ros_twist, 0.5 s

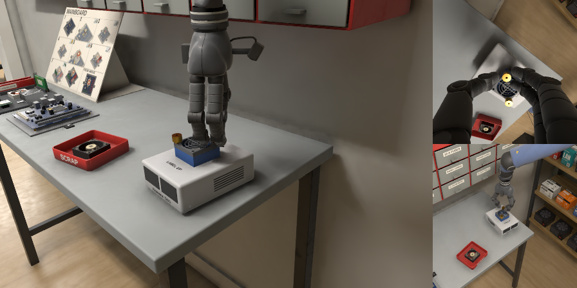R 659 -596 875, 1 1 -100, -99 -14 -1, 23, tips 0 -23 177, 15 22 178, -15 22 178. Base. Camera 96 -845 1140, 83 36 -43, 38 -92 -5

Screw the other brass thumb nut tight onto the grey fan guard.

twist: {linear: {x: -0.003, y: 0.004, z: -0.001}, angular: {x: -0.02, y: -0.01, z: 1.94}}
gripper: {position: 0.023}
thumb: {thumb_x: 0.000, thumb_y: 0.000, thumb_z: 0.000}
index: {index_x: 0.000, index_y: 0.000, index_z: 0.000}
middle: {middle_x: 0.000, middle_y: 0.000, middle_z: 0.000}
cmd_vel: {linear: {x: 0.000, y: 0.000}, angular: {z: 0.000}}
